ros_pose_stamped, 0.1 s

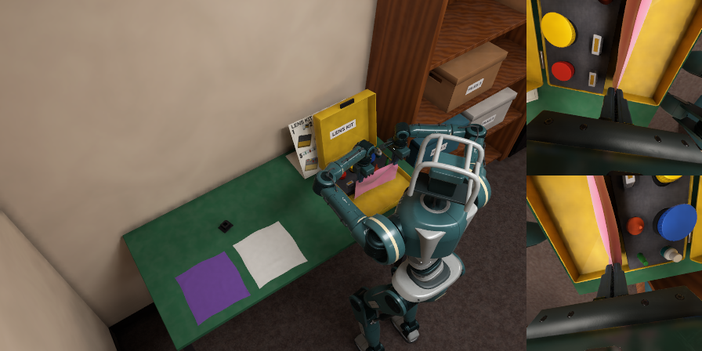R 441 -247 136, 0 0 -100, 100 -1 0, 2. L 448 -44 136, 0 2 -100, -100 -1 0, 2. Base. Camera -501 921 1764, 58 -28 -77, -51 -86 -7
right_pose: {position: {x: 0.4412, y: -0.2468, z: 0.1361}, orientation: {x: 0.710, y: 0.704, z: 0.001, w: 0.001}}
right_gripper: {position: 0.0023}
left_pose: {position: {x: 0.4483, y: -0.0438, z: 0.1358}, orientation: {x: -0.710, y: 0.704, z: 0.008, w: 0.006}}
left_gripper: {position: 0.0024}
base: {forward: 0.0000, left: 0.0000, turn_left: 0.000}

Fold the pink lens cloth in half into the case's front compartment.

right_pose: {position: {x: 0.4412, y: -0.2469, z: 0.1363}, orientation: {x: 0.710, y: 0.704, z: 0.001, w: 0.001}}
right_gripper: {position: 0.0000}
left_pose: {position: {x: 0.4481, y: -0.0435, z: 0.1361}, orientation: {x: -0.710, y: 0.704, z: 0.009, w: 0.006}}
left_gripper: {position: 0.0000}
base: {forward: 0.0001, left: 0.0000, turn_left: 0.000}
